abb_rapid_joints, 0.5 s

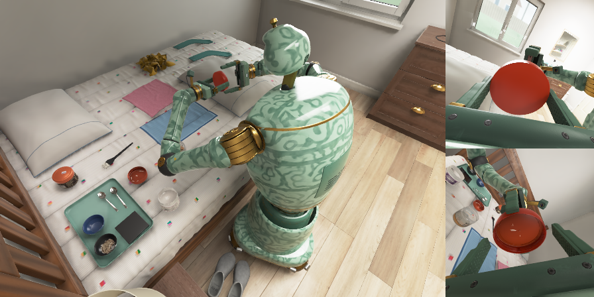R joints 82 55 -65 125 121 -19 69, 522 -33 341, 24 97 -6, 23 0 97, 110. L joints 65 34 -42 111 131 -52 157, 529 -4 339, 0 -100 0, -97 0 23, 93. Torso joints 124. Base. Camera -158 587 923, 48 -44 -76, -65 -76 2
T_ROB_R: MoveAbsJ [81.7,55.0,-65.0,125.2,121.2,-19.3,68.8], vmax, fine, tool0;
T_ROB_R: g_MoveTo 110.0;
T_ROB_L: MoveAbsJ [65.4,34.1,-41.8,111.0,131.4,-51.7,157.4], vmax, fine, tool0;
T_ROB_L: g_MoveTo 93.2;
Set_torso [124.2];
Set_base [0.0,0.0,0.0];

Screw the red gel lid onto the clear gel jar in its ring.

T_ROB_R: MoveAbsJ [72.1,61.5,-53.8,127.3,133.8,-26.2,60.1], vmax, fine, tool0;
T_ROB_L: MoveAbsJ [65.4,34.0,-41.8,111.0,131.3,-51.6,157.4], vmax, fine, tool0;
T_ROB_L: g_MoveTo 70.0;
